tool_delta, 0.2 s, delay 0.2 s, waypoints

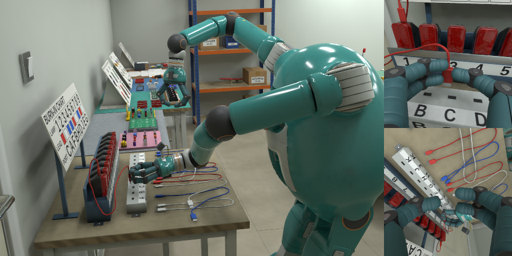R -86 347 1442, -11 98 -17, 94 5 -35, 19, tips 0 -18 129, 12 17 131, -12 18 131. L -221 503 1184, -96 12 -24, -24 2 97, 7, tips 0 13 130, 12 -8 133, -12 -13 132. Base. Camera 587, -1 29 96, 100 4 0

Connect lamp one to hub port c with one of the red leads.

R506503499497502506501t500501500i500500500m500501500 L495505501499500500493t500488493i500512492m500511494 B500500500
